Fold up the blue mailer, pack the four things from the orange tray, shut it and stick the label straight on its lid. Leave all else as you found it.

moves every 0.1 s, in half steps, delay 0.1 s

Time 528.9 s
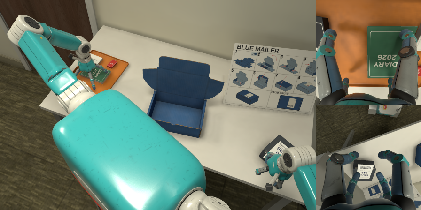C555 R600733340498598520491480598060t500463623i537500623m500537623r463500623e608684257 L416767483500600501464499593126t500581618i583500617m500418617r418500617e384663441

L507454516
L502482506r499500500
hold
hold
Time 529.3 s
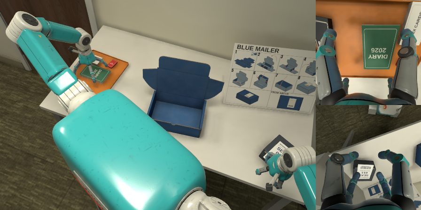C555 R600733340498598520491480598060t500463623i537500623m500537623r463500623e608684257 L417761485500600500464500593126t500583617i583500617m500418617r417500617e385661441

hold
hold
L500500504500486500500t500502498i502500498m500498498r499500498
L502502508500472500500
L504504510500466500500i502500499
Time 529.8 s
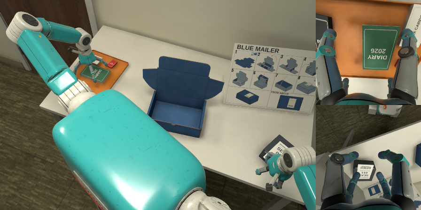C555 R600733340498598520491480598060t500463623i537500623m500537623r463500623e608684257 L417762486500600500452500588126t500585616i584500616m500417616r417500616e385662441

L504504508500464500500
L504502508500464500500m500499500r499500500
L504502508500466500500
L504504510500466500500
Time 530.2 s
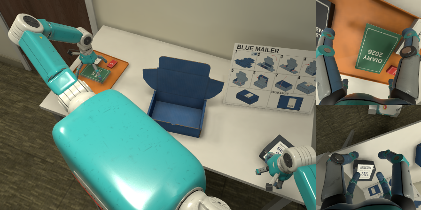C555 R600733340498598520491480598060t500463623i537500623m500537624r463500623e608684257 L418763488500600500431500572126t500585615i585500616m500415616r415500616e385664442

L504504510500466500500
L504504508500464500500
L504502508500466500500
L504502508500466500500
